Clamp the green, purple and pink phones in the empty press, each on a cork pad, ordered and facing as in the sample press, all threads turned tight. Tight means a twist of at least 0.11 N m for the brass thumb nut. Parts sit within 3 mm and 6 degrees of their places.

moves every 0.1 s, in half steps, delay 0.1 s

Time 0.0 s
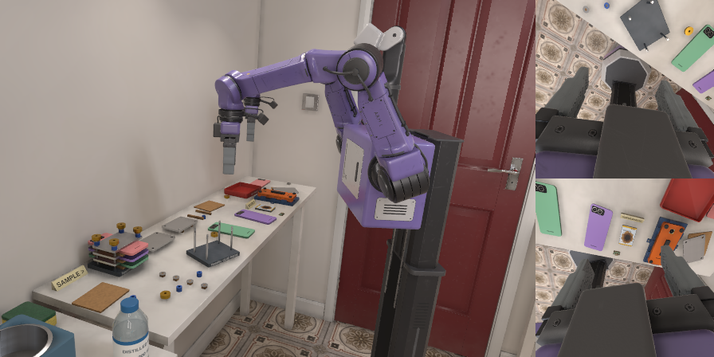C515 R486567639500600500496500600094e550493588 L477567513500600500496500600094e551494478

hold
R502502499
R504512494498496495500
R510528484492492488500
R518550472486486478500e484502527
R530570460480478470500e479504540
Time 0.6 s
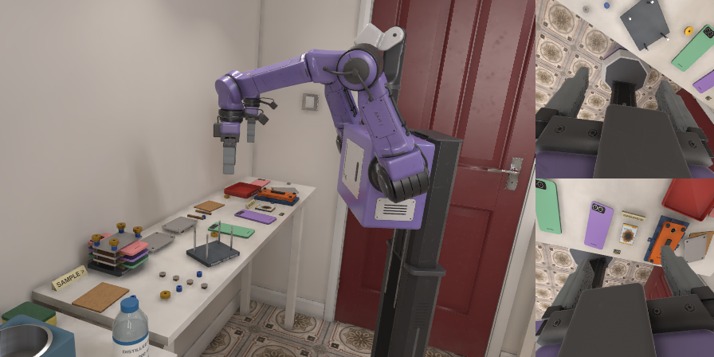C515 R487568638503600499494501600094e550494588 L477567513500600500496500600094e551494478

R544584447474472461500e471508553
R558594434469464455500e464514560
R570596422463456449500e460518571
R581590413455448446500e456526582
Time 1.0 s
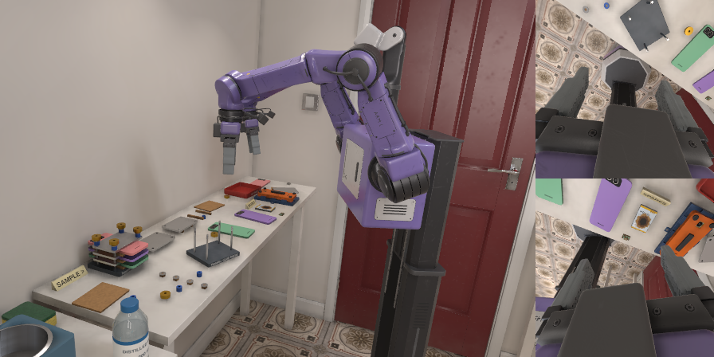C515 R492580631520597489483515597094e545495596 L477567513500600500496500600094e551494478

R588578409450440444500e455534593
R594564411444434444500e454544602
R594546417439428449500e458554609
R589528426434424456500e464562613
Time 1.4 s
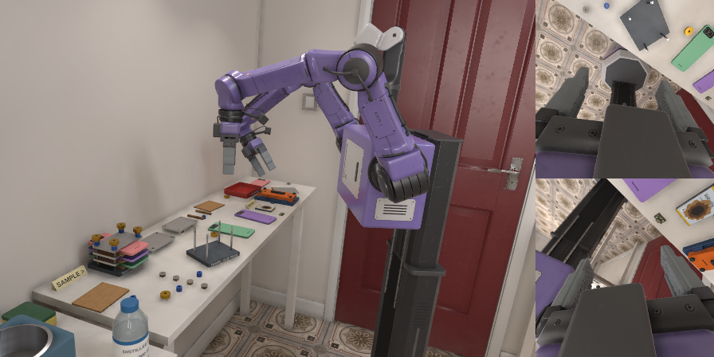C515 R508596614559577477463552577094e538500611 L477567513500600500496500600094e551494478

R578510440430420466500e472572618
R563500456430420477500e482580620
R543494474431422489500e496588621
R523492492437430502500e508596619
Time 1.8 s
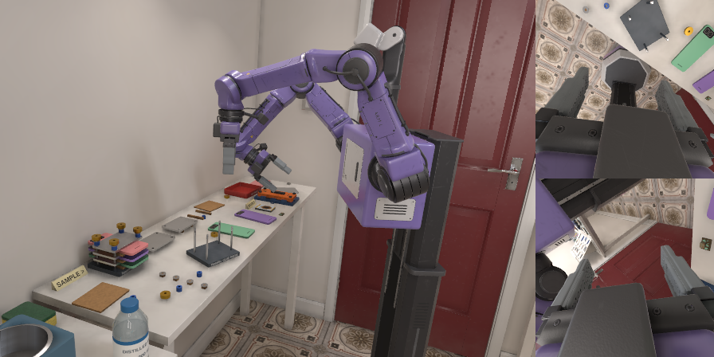C515 R522599603584553486453583529094e532511630 L477567513500600500496500600094e551494478

R505494506450442516500e523600617
R488500517468462530500e539604614
R474504525490488542500e553604608
R465506534510518550500e569600598
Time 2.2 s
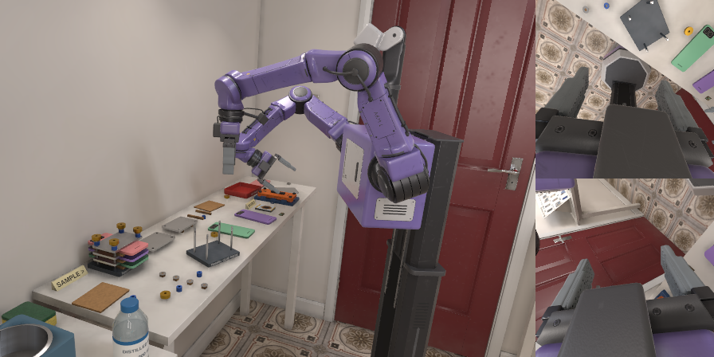C515 R524598603585553500447584487094e535528650 L477567513500600500496500600094e551494478

R461504544527548554500e581592586
R457502555537572553500e595586578
R458498567543590551500e600582564
R460494580544600548500e605570553
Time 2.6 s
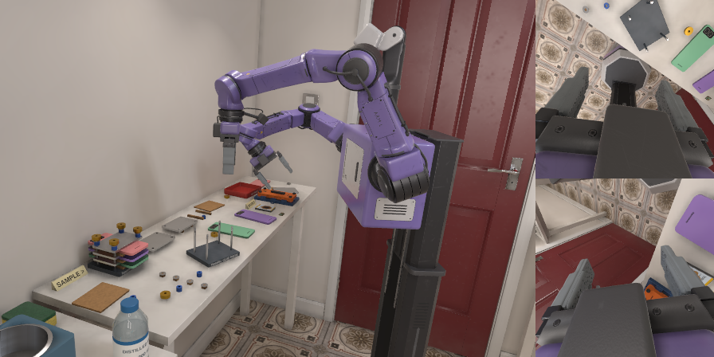C515 R518599609566575496425566499094e548544665 L477567513500600500496500600094e551494478

R464488591542606544500e608558543
R472482598541606541500
R481478603536602536500
R488474604532596532500e594530512 Le500500500
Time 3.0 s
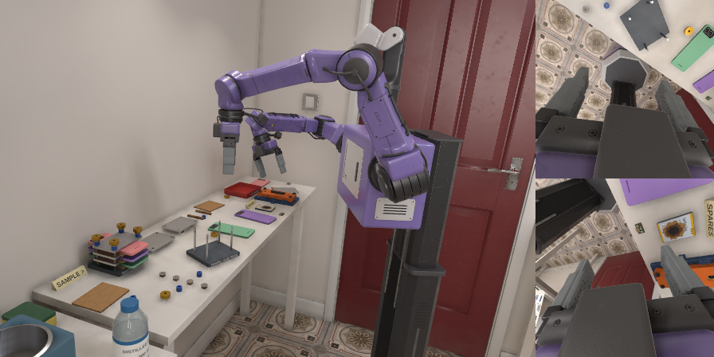C515 R511598624532594487430533564094e566555673 L477567513500600500496500600094e551494478

R496474598528588529500e582522507
R503474589524578524500e574512504
R506476576520564520500e562508500
R508480560516550515500e548506498
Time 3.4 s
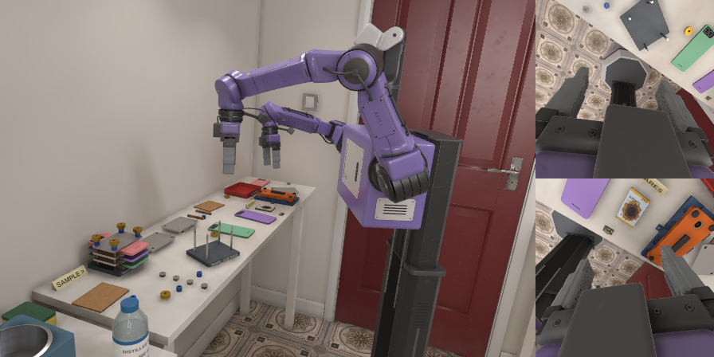C515 R510594641509599493470510595094e581559675 L477567513500600500496500600094e551494478

R506486543513536509500e530500499
R505490526508522507500
hold
hold
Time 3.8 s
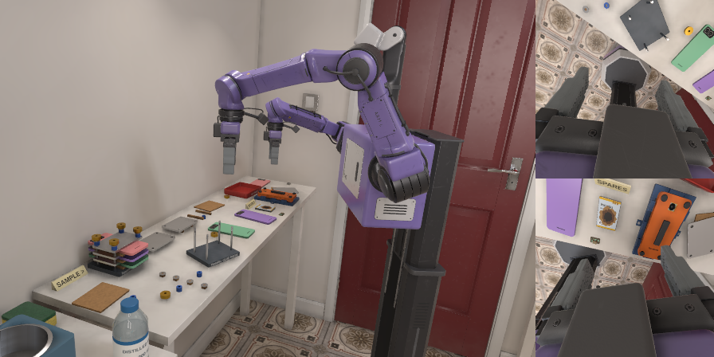C515 R511591650500600499494501600094e587560675 L477567513500600500496500600094e551494478

R500500500
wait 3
L505502496499500498500
L511508486500502496500e497504479
L521518475500504491500e492508458
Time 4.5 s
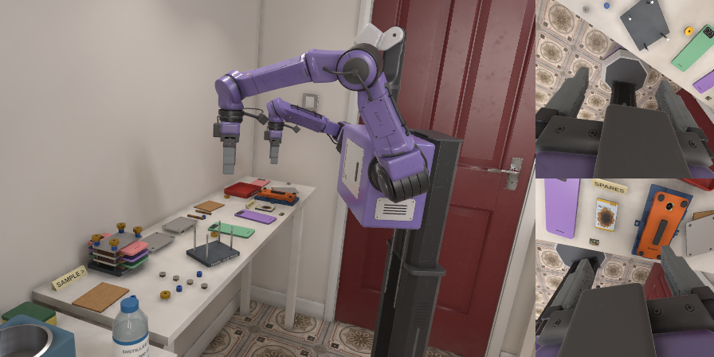C515 R511591650500600500496500600094e588560675 L477567513500600500496500600094e551494478

L531528462502506486500e488514435
L540534449501508484500e487520418
L548540441502510481500e488528402
L555542433502512481500e491540388
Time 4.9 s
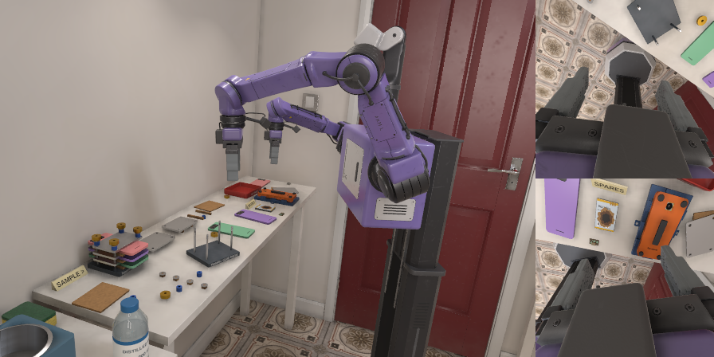C515 R511591650500600500496500600094e588560675 L481570508505600500498500600094e550496468

L558544430501514484500e495552377
L559544427501516488500e501564372
L556544426501516493500e509576371
L552544426504516498500e520586375
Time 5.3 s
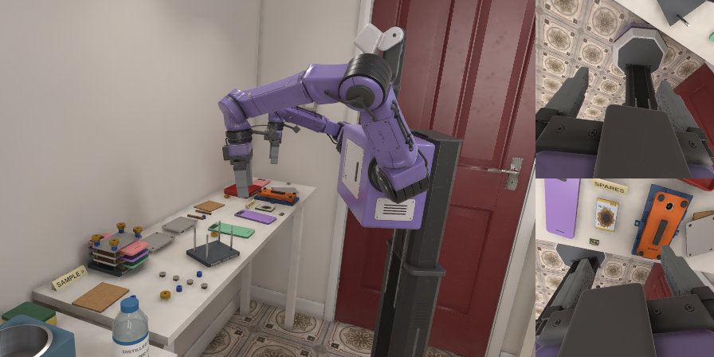C515 R511591650500600500496500600094e588560675 L490577497515599501505498600094e549504448

L546540426502512505500e529594381
L538536430502510510500e537596393
L531532433500506513500e544594408
L525528438499504516500e547588424
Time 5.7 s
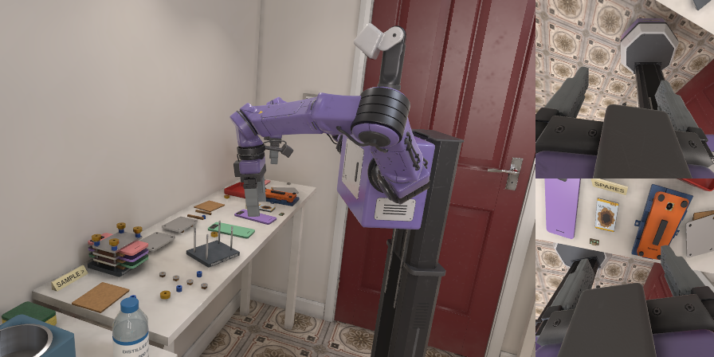C515 R511591650500600500496500600094e588560675 L499585483514599501514497599094e553519427

L521524444499500516500e548582436
L516518453499498516500e546570451
L513514461498496514500e539554465
L509510472498496510500e529538476
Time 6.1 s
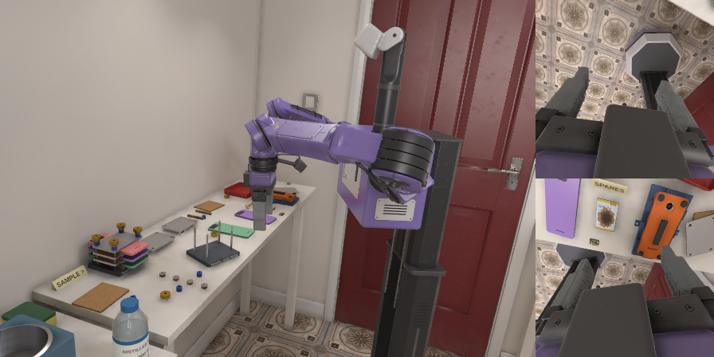C515 R511591650500600500496500600094e588560675 L503589474505600501516498599094e561533416

L505506482498498505500
hold
hold
hold
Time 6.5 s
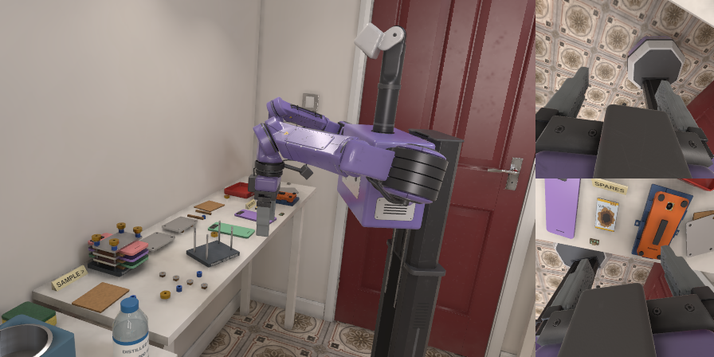C515 R511591650500600500496500600094e588560675 L504591470500600500514500599094e565538412

hold
B506500496
B519500486
B535499473
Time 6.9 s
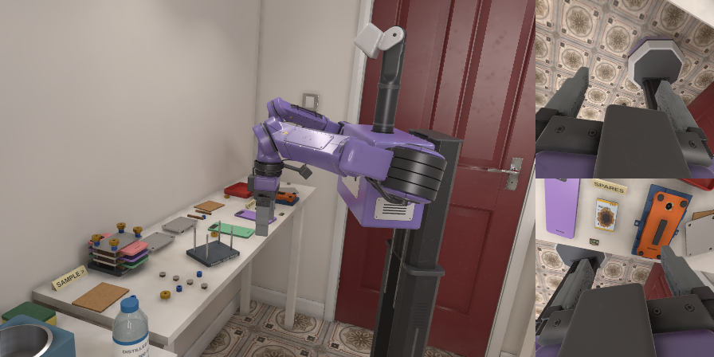C515 R511590651499600500496500600094e588560675 L503590470500600500515500599094e564538413

R490504502 L487504502 B547498463
L487504505 B553498460
L495500503500500500500 B551498462
L504498502 B543499468
